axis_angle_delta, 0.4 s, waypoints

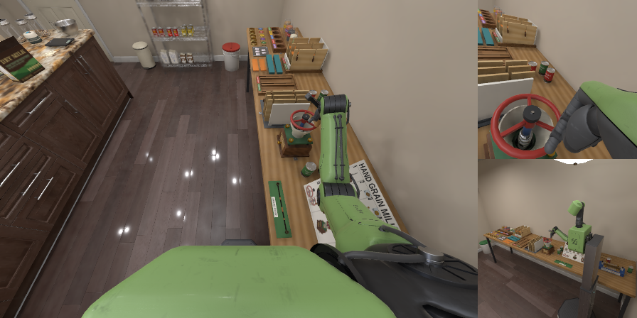R 650 -337 282, 21 15 -97, 67 -74 3, 0, tips 10 61 113, 23 22 109, 6 47 64, -10 42 57. Base. Head 0 58. Camera 120 -1 803, 53 0 -85, 0 -100 0

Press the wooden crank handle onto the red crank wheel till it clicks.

position: 0.1 -0.2 1.8; rotation: 0.11 0.04 -0.99 0.5; gripper: 0.0; thumb: 0.5 -2.2 0.8; index: -0.5 3.3 1.4; middle: 0.0 -0.1 0.5; ring: 0.0 -0.2 0.5
base: 0.0 0.0 0.0
